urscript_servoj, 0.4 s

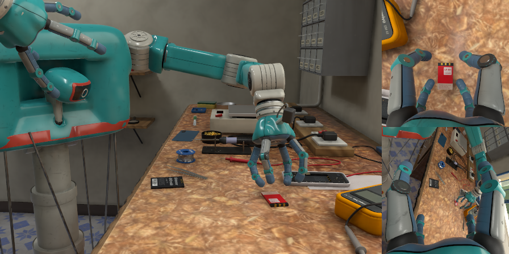R joints 64 40 -23 96 122 -90 43, 400 -81 304, -35 79 -50, 90 44 7, 126, tips 0 -73 123, 72 0 123, 0 72 123, -72 0 123. L joints 60 55 -56 87 -106 63 -34, 596 255 54, 40 -25 -88, 17 -92 34, 64, tips 0 39 123, 39 0 123, 0 -39 123, -38 0 123. Torso joints 526. Camera 990 -296 308, -75 62 -22, 64 77 -1
servoj([1.1104, 0.6913, -0.4001, 1.6676, 2.1295, -1.5665, 0.7508]) # right
rq_move(0) # right
set_thumb([0.000, -0.073, 0.123]) # right
set_index([0.072, 0.000, 0.123]) # right
set_middle([0.000, 0.072, 0.123]) # right
set_ring([-0.072, 0.000, 0.123]) # right
servoj([1.0534, 0.9590, -0.9756, 1.5212, -1.8534, 1.1021, -0.5892]) # left
rq_move(125) # left
set_thumb([0.000, 0.039, 0.123]) # left
set_index([0.039, 0.000, 0.123]) # left
set_middle([0.000, -0.039, 0.123]) # left
set_ring([-0.038, 0.000, 0.123]) # left
set_torso([0.526])

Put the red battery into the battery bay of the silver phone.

servoj([1.0250, 0.9380, -0.9884, 1.4909, -1.8553, 1.0646, -0.6435]) # left
rq_move(124) # left
set_ring([-0.039, 0.000, 0.123]) # left
